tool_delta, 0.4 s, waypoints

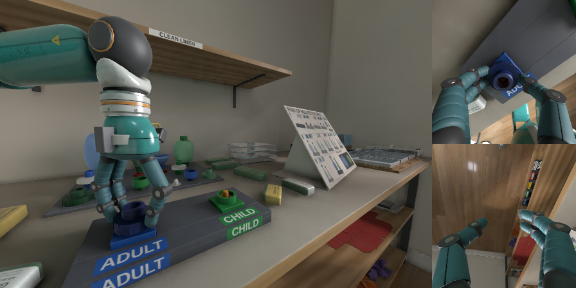R 413 57 147, 0 100 0, -67 0 75, 56, tips 0 -37 146, 12 36 147, -12 36 147. L -126 130 210, 0 100 1, 95 0 -31, 45, tips 0 31 145, 12 -32 147, -12 -31 146. Base. Camera 184, 0 11 99, 100 0 0

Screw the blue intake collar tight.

R500500500500500500501t500500500i500500500m500500500 L500499500500500598485t500483495i500515497m500513497 B500500500
